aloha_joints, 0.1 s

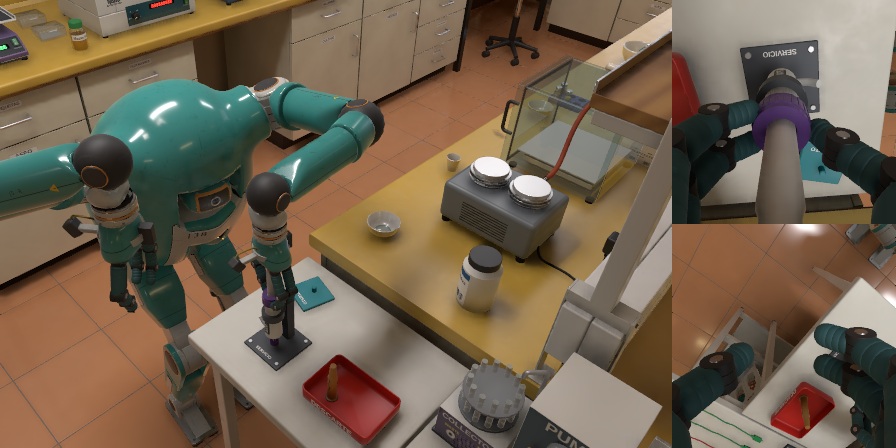R joints 145 91 -86 101 119 -109 -88, 441 -314 301, 0 0 -100, -68 73 0, 39, tips 0 -29 145, 12 28 146, -12 28 146. L joints 132 30 -80 82 -73 90 -105, 470 -79 154, -1 0 -100, -100 10 1, 28, tips 0 23 145, 12 -23 146, -12 -21 146. Torso joints 379. Base. Camera 1100 -540 968, -55 54 -64, 68 73 3
[2.303, 0.526, -1.391, 1.438, -1.268, 1.579, -1.827, 0.22, 0.000, 0.023, 0.145, 0.012, -0.023, 0.146, -0.012, -0.021, 0.146, 2.536, 1.590, -1.503, 1.770, 2.070, -1.901, -1.536, 0.31, 0.000, -0.029, 0.145, 0.012, 0.028, 0.146, -0.012, 0.028, 0.146, 0.379, 0.000, 0.000, 0.000]

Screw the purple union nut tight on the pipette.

[2.288, 0.527, -1.371, 1.439, -1.283, 1.588, -1.992, 0.10, 0.000, -0.002, 0.134, 0.012, -0.003, 0.139, -0.012, -0.002, 0.139, 2.535, 1.590, -1.503, 1.770, 2.070, -1.901, -1.537, 0.31, 0.000, -0.029, 0.145, 0.012, 0.028, 0.146, -0.012, 0.027, 0.146, 0.379, 0.000, 0.000, 0.000]
